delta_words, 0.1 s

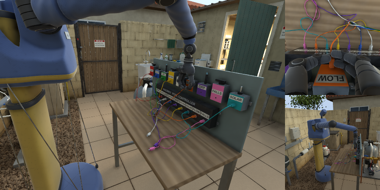R 299 283 950, 0 100 0, -40 0 92, 2, tips 0 -16 159, 15 5 160, -15 14 161. Base. Camera 550, 1 33 94, 100 -2 0

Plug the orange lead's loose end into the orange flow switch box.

R right 2 away 1 tipaway 0 close 2t500520486i500484488m500481488 B500500500
